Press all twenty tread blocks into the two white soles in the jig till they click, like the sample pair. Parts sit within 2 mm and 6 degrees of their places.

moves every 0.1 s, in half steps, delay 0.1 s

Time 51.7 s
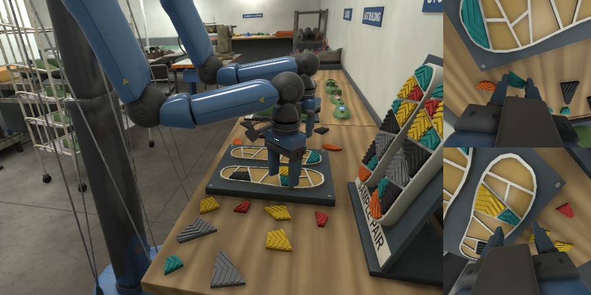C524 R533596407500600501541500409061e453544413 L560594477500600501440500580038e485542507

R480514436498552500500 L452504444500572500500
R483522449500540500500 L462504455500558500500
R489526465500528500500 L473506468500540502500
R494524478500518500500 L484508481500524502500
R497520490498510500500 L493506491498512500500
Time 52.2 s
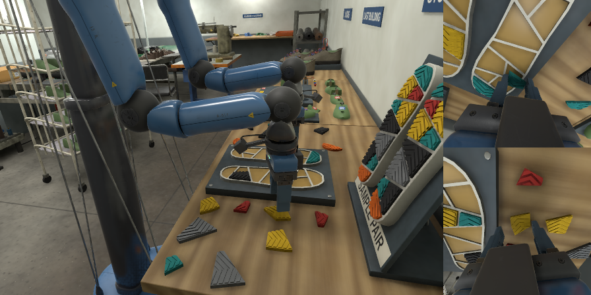C524 R529601393500600500502500400061e451545410 L549595465500600501491499600038e480543505

R500514498
L500500500
R500502500 L500500500500500500500
hold
hold
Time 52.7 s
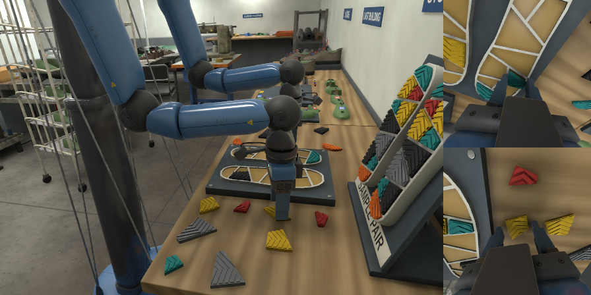C524 R529604392500600500499500400061e451545410 L549596464500600500495500600039e480543505

hold
hold
R500504502 L500502500
R498510502 L500506500
R498512502 L500508500
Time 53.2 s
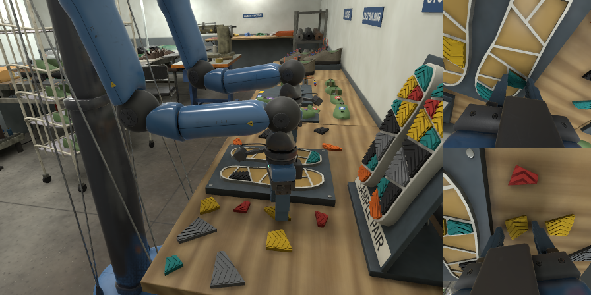C524 R529605392500600500499500400061e450545410 L549597464500600500495500600040e480543505

R500510500500500500473 L500508500
L500506500
R500500498 L500506500
L500506500
L500508500
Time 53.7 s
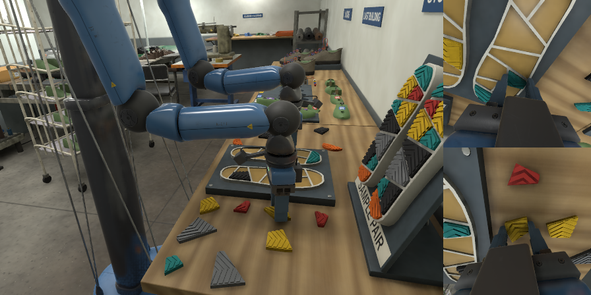C524 R529606392500600500499500400044e451545410 L549599464500600500495500600040e480543505

L498516502
L496524504
L495534507
L495540509
R506500499 L495542509
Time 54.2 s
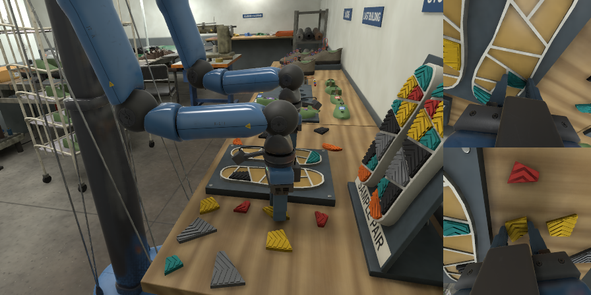C524 R528606392501600500499500400044e451544410 L549600464502600500495500600040e480543505

R506494499 L495540509
R506484499 L497530506
R506474499 L498518502
R506470501 L498508500
R504470502 L500500500500500502510
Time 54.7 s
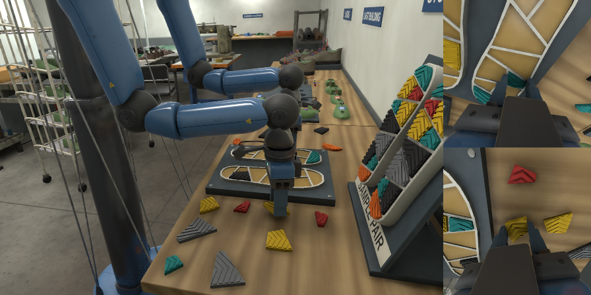C524 R528601392500600500499500400044e450545410 L549600464501600500495500600040e480543505

R500478500 L500498500500500502507
R498488500 L500496500
hold
R500500500
hold
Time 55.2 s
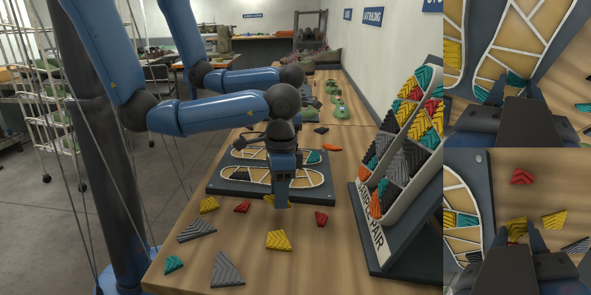C524 R528598392500600500499500400044e451545410 L549599464500600500495500600047e480543505

hold
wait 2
R503492508 L500492500
R508486521500504500500 L499484506500496500500
R521484550500512500500 L499482532500482500500
R533484577502518500500 L500484560500466500500
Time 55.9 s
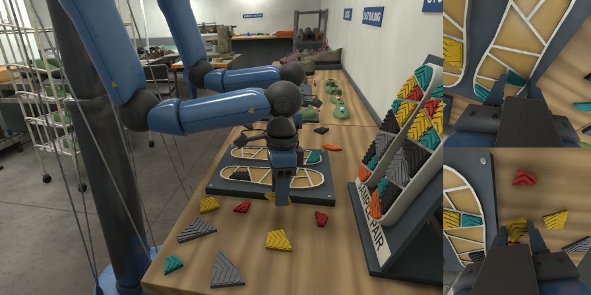C524 R529596394500600500498500400044e451544410 L549598464500600500494500600047e480543505

R541490596502522500500 L499490593500448500500
R546496606500524500500 L497498621500432500500
R546500608500524500500 L496502631500426500500
R546500606502526500500 L498500631500426500500
R546500606502526500500 L499500633502424502500
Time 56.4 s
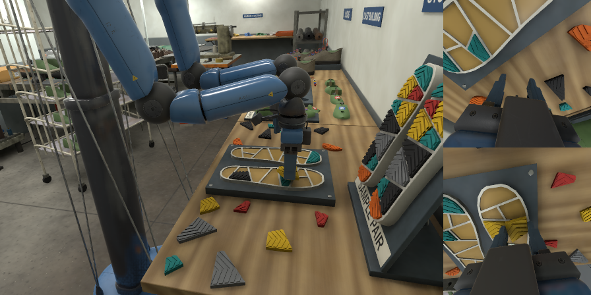C524 R542594423500600499475499403044e464540418 L548596495500600499438501579047e471546516

R546500604502524500500 L498500631502426502500
R546500600502524500500 L498504625502430500500
R541500595502522500500 L497508617502434500500
R534502579500518498500 L497514599502444500500
R526504562500514498500 L499522578502454500500
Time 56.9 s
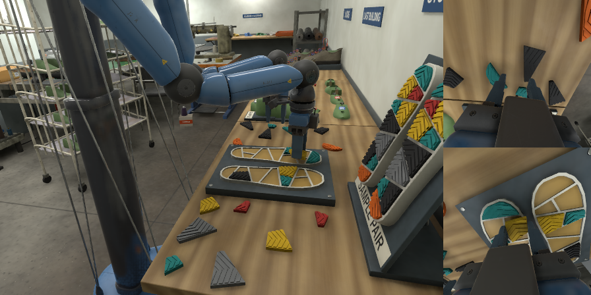C524 R553594449499600500455500411044e477533428 L548596526500600500404500528047e469546520

R518504542502510500500 L501526554502468500500
R512504525502506500500 L501524532502482500500
R505504510 L499518514500492500500
R502504502 L501512506
L500506502
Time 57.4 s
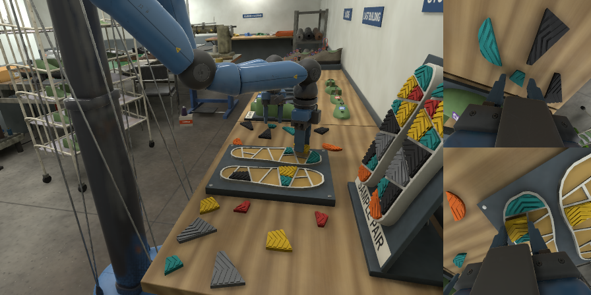C524 R558596460500600500448500415045e483527434 L548603540500600500400500501047e470546522

L500504500502500500500
R498500500500502500500
hold
hold
hold
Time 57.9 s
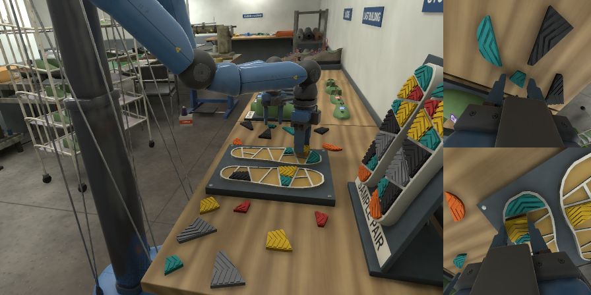C524 R558596460500600500447500415046e483527434 L548604540500600500400500501047e470546522

R500502500 L500504500
R500504500 L500510498
R500506500 L500510498
R500508500 L500508500500500500474
R500508498 L498506500
R500506498
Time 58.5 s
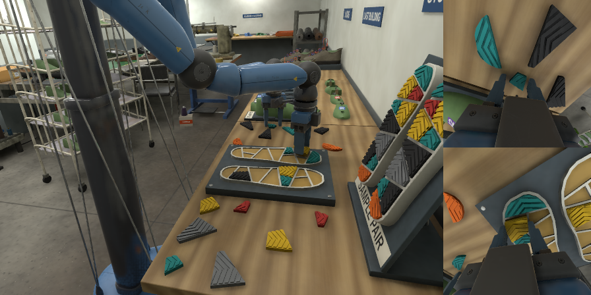C524 R558598460500600500447500415046e484527434 L548606540500600500400500501046e470546522

R500506500
R500508500
R496516498
R494526497
R492536497 L500500500
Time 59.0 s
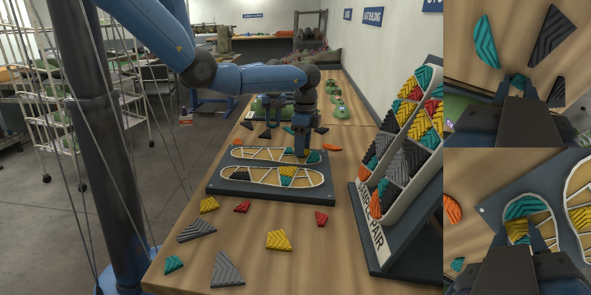C524 R558599459500600500447500415046e484526434 L547606540500600500400500501031e470546522

R489544495
R489546495 L506500499
R489542495 L506496499
R492532497 L506484499
R494520499 L506474499
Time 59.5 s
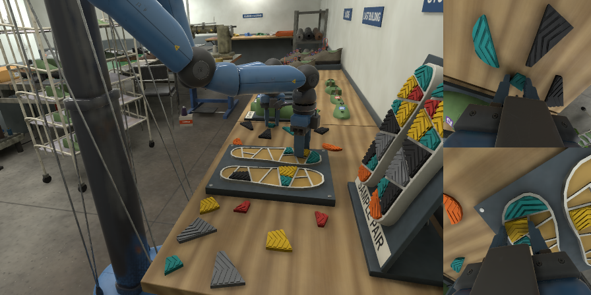C524 R558600459502600500447501415046e484526434 L547605539500600500400500501031e470546522

R496510498 L506470499
R498502500498500504510 L504472500
R498498500498500504507 L502480500
R498498500500500502500 L500488500
hold
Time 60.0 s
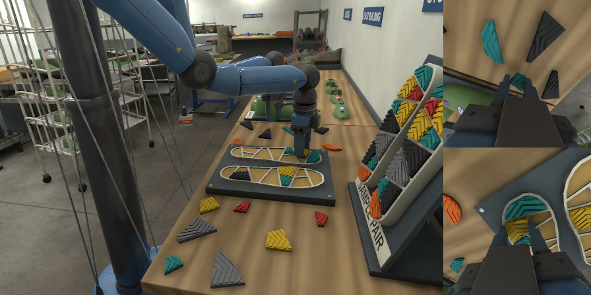C524 R558600459500600500447500415046e483527434 L548598539500600500400500501031e470546522

L498498500
R500498500
hold
hold
hold
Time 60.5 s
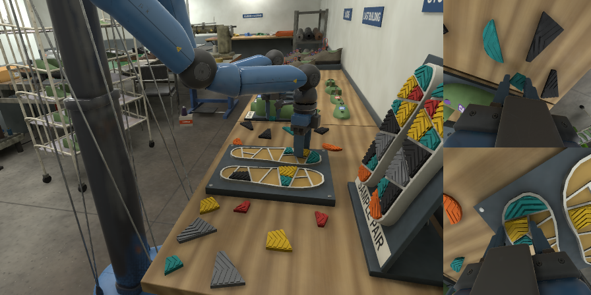C524 R558599459500600500447500415053e484527434 L548598539500600500400500501031e470546522

R498492498 L495494492
R495484492500502500511 L490486479
R487482469500510500500 L481482450
R478484438500518500500 L470484420
R465490403500526500500 L461492403
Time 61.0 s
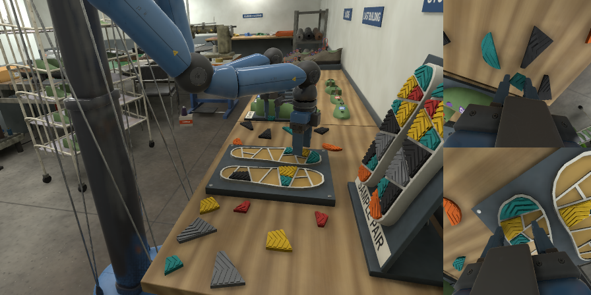C524 R556596455500600500443500418064e481529432 L545595532500600501400500501031e467547521

R454496378500532500500 L458498394498498500500
R449500366500536500500 L457500392
R449502364500536500500 L457500392
R449502366500536500500 L458500394
R449502366498538502500 L458500394
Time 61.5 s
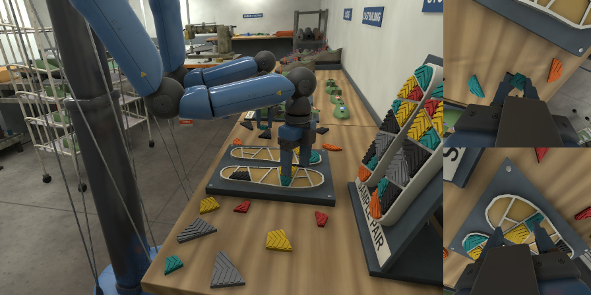C524 R542595416501600501418501443064e462541415 L532594499500600501400500501031e456547519

R451500364498538502500 L457500392
R451502364498536500500 L458500392
R453504370498534500500 L460502397
R456508378498532500500 L463502403
R462516397498528500500 L470504418
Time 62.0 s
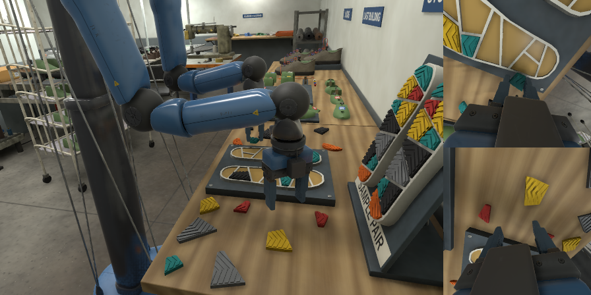C524 R530596384500600501404501471064e454543408 L522594474500600501400500501031e456547519

R470524420498522502500 L476506436
R481526444498516502500 L484506455
R489524467500510500500 L491506473
R494518484 L497504486
R497512494 L498502496
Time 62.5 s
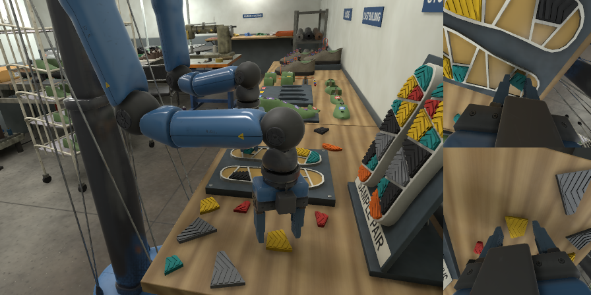C524 R524602367500600501401500487064e452543403 L517596460500600500400500501032e460547515

R500508498498500500500 L498502500
R500504500
L500500500
hold
hold
R500506502 L500502500
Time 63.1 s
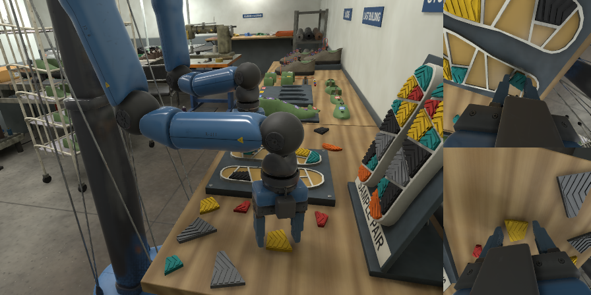C524 R524604366500600500401500487064e452543403 L516596460500600500400500501033e460547515

R500510502 L500506500
R500510500 L500508502
R500510500500500500472 L500508502
L500506500
R498500500 L500506500
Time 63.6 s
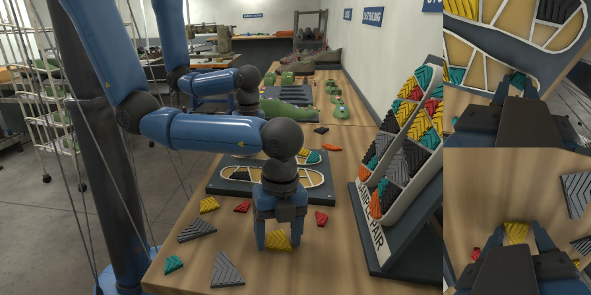C524 R524606367500600500401500487064e453543403 L516598460500600500400500501033e460547516

L500506500
L498508500
L498514502
L498522504
L497530506
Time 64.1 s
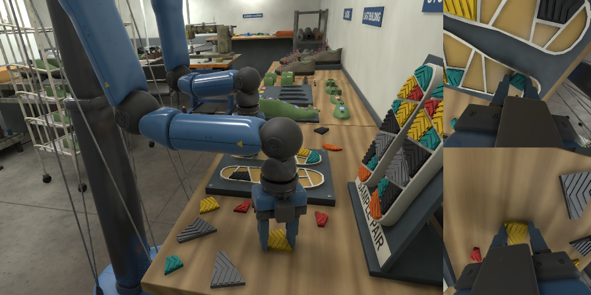C524 R523606367500600500401500487046e452543403 L516600460500600500400500501033e460547516

L497536508
R504498500 L497536508
R504494500
R504484500 L497526506
R504474500 L498516504
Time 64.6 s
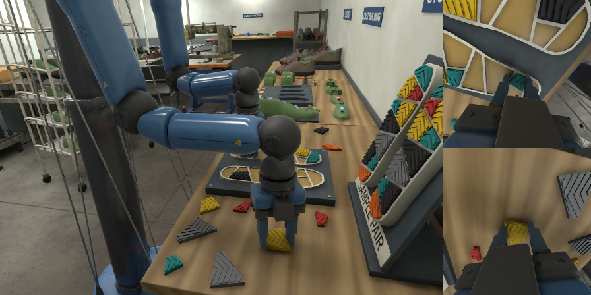C524 R523605367500600500401500487046e452543403 L516600460501600499400501501033e460547516

R504468500 L498508502
R502470500 L498502500502500502510
R500478500 L498498500502500502507
R500488500
hold
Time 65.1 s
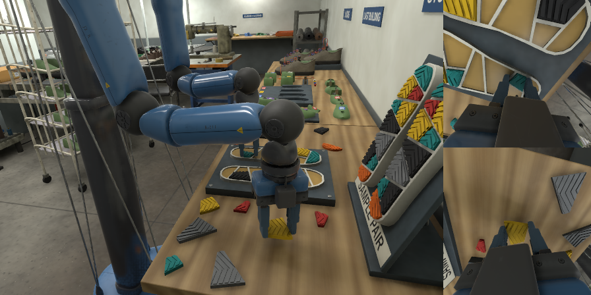C524 R524598367500600500401500487046e452544403 L516600460500600500400500501033e459547516

hold
hold
hold
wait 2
R501492510 L502492502
R504486524500502500500 L507484505500498500531
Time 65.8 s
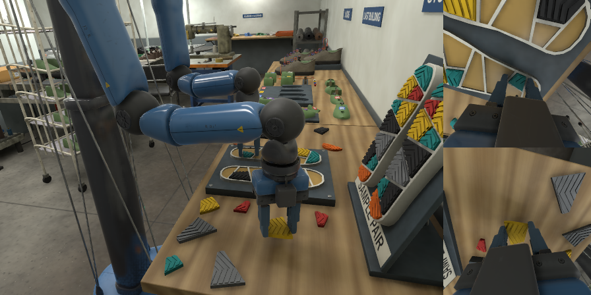C524 R524597367500600500401500487046e452543403 L516599460500600500400500501040e460547516

R513484551500504500500 L526482522500494500500
R522484578500506500500 L550484539500490500500
R525492598500506500500 L578490563500486500500
R528498608502506500500 L602496583500482500500
R531500610502506500500 L613500588500480500500
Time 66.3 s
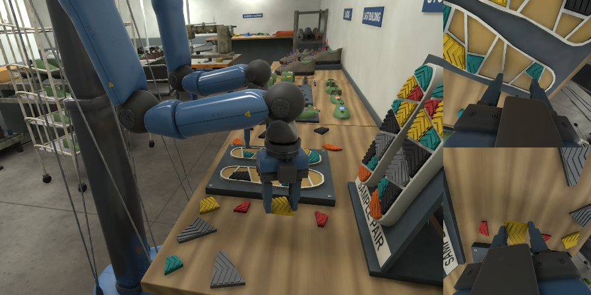C524 R528594383500600499400500491046e452544408 L527596468500600500400500493066e463547514

R531500610502506500500 L615500589500480498500
R531500610502506500500 L613500592502480498500
R529498610500506500500 L613500590502480500500
R529498610500506500500 L615500589502480498500
R530500608502508498500 L613500590502480498500
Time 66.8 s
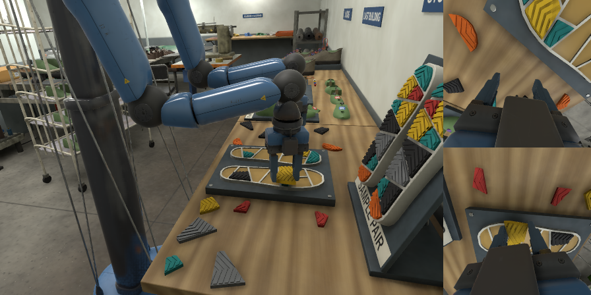C524 R536594414499600499400499497046e457543415 L559596493499600500403499474071e482543513

R528502604502508500500 L609502586500480498500
R525502596502506500500 L602504581500482498500
R522502580 L587512566502486500500
R516504565502504500500 L567520552502488500500
R510506543 L546524536502492498500
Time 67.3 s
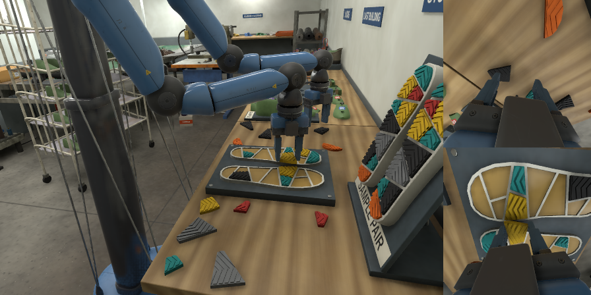C524 R544595443500600500400500503046e467539425 L589598517499600500410499457071e512528519

R504504526 L528524521502494498500
R501504512 L513518507
L504512502
R500500500 L500508500
L500504500
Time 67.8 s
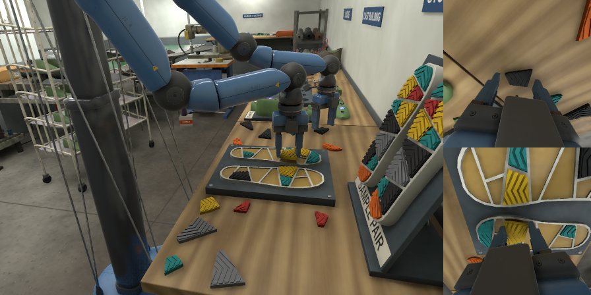C524 R545596448500600501400500504047e468538426 L594603522500600500411500454071e517524520

R500500500
hold
hold
hold
R500502500 L500504498
R500506500 L502510498
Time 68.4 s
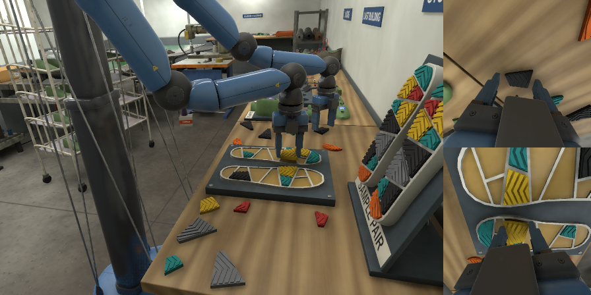C524 R545597448500600501400500504048e468538426 L594604521500600501411500454071e518523520

R500506500 L502510500
R500506500 L502508500500500500473
R500508500 L500504500
R498508500
R498506500 L496500498
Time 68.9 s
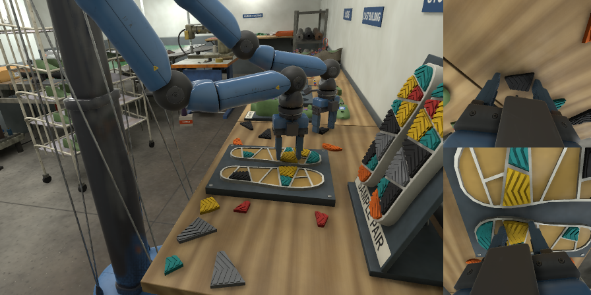C524 R545599448500600501400500504048e468538426 L595606521500600501411500454063e519522520

R498508500500502500500
R496518498
R494530497500500502500 L502500500
R491540495
R489546495
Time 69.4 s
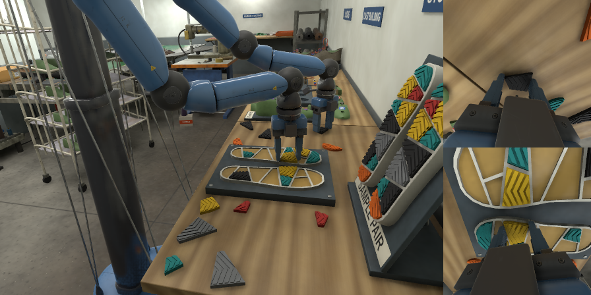C524 R545600448502600500400502505049e468538426 L594606521500600500411500454054e519522520

R491540495 L506500499
L506496499
R494530497 L504486500
R498518498 L504476500
R500508500 L504470498
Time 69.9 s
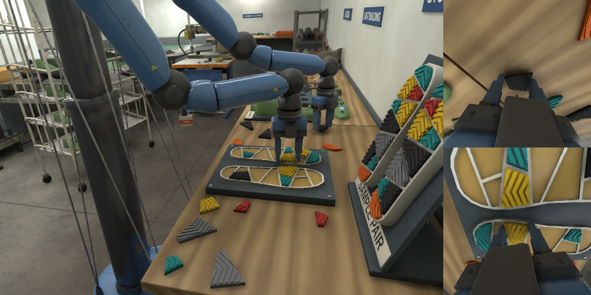C524 R545600448501600500400501505048e468538426 L594602521500600500411500454054e517524520

R500500500500500502510 L502472498
R500498500502500502507 L502480500
R500496500 L500488500
L500494500
hold
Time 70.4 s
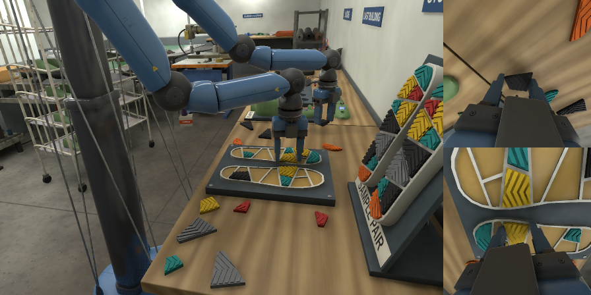C524 R545600448500600500400500505055e468538426 L594598521500600501411500454054e516525520

hold
hold
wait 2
R500492500 L489492495500492500500
R499484494500496500500 L474484484500480500500
R502480474500488500500 L442484461500456500500
